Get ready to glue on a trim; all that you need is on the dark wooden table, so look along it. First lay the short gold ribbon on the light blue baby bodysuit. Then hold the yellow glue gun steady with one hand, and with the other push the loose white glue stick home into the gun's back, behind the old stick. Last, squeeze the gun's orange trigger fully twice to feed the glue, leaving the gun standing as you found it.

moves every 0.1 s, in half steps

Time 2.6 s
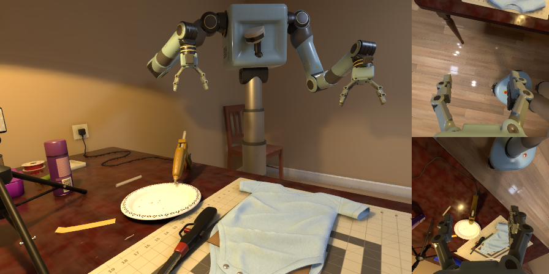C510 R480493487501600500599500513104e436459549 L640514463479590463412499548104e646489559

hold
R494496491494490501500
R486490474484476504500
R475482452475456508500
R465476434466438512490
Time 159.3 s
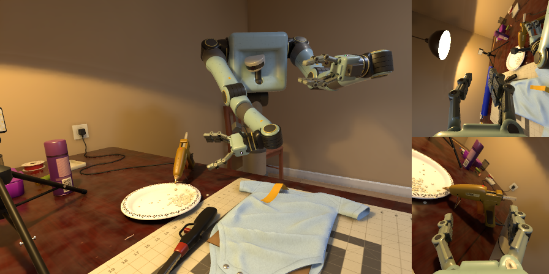C510 R494548443404524516496433574102e527498501 L567486416401506485502596528037e621486504

R532474470496494491500
R532474470496494493500
R532474470498494492500
R527480473498496492500
R520484481499496494500
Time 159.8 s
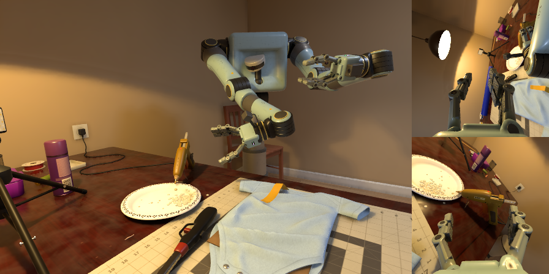C510 R502542435406532511487436575102e531492498 L567486416401506485502596528037e621487504

R510490490499498496500
hold
hold
R500500502
hold
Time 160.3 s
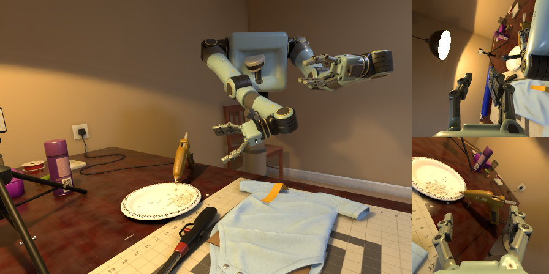C510 R504540433406534509485436576102e531491497 L567486416401506485502596528037e621487504

hold
hold
R500498502
hold
hold
hold
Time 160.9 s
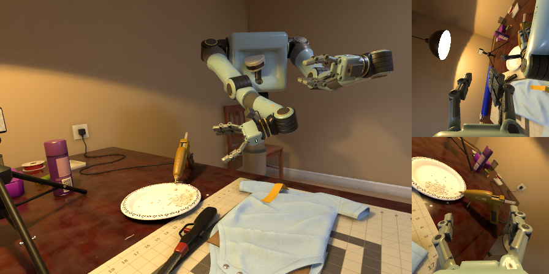C510 R504540434406534509485436576102e532491497 L567486416401506485502596528037e621486504

hold
hold
hold
hold
hold
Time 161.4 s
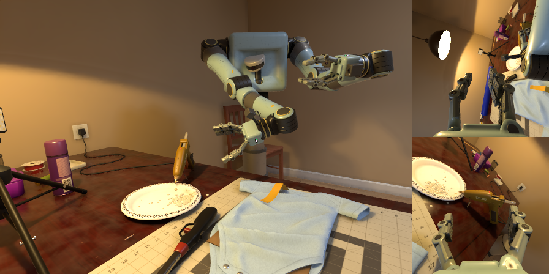C510 R504540434406534509485436576102e532491497 L567486416401506485502596528037e621486504

hold
hold
hold
hold
hold
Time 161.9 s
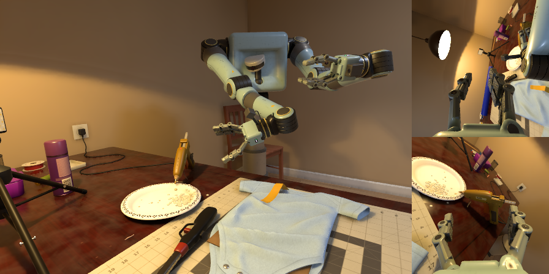C510 R504540434406534509485436576102e532491497 L567486416401506485502596528037e621486504

done
